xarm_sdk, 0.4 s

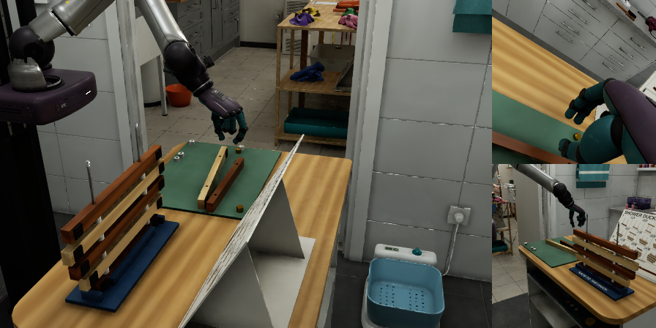R 619 6 169, 3 5 -100, 99 -10 2, 27, tips 15 26 125, 24 68 125, 6 68 125, -10 40 66, -21 39 59. Base. Camera 1011 -1160 689, -26 86 -44, 96 28 0
arm.set_servo_cartesian([619.4, 5.9, 169.3, 178.8, -2.9, 84.4])
arm.set_gripper_position(237)
arm.move_thumb(14.7, 26.2, 124.6)
arm.move_index(23.5, 67.8, 125.4)
arm.move_middle(6.3, 68.2, 125.3)
arm.move_ring(-10.1, 40.5, 65.9)
arm.move_little(-21.2, 38.7, 59.5)
base.move(0.0, 0.0, 0.0)

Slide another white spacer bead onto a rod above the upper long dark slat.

arm.set_servo_cartesian([599.7, 111.3, 133.2, 179.3, -4.5, 82.7])
arm.set_gripper_position(238)
arm.move_thumb(14.7, 25.4, 124.6)
arm.move_index(23.6, 67.8, 125.0)
arm.move_ring(-10.1, 40.5, 66.1)
arm.move_little(-20.8, 38.7, 59.5)
base.move(0.0, 0.1, 0.0)
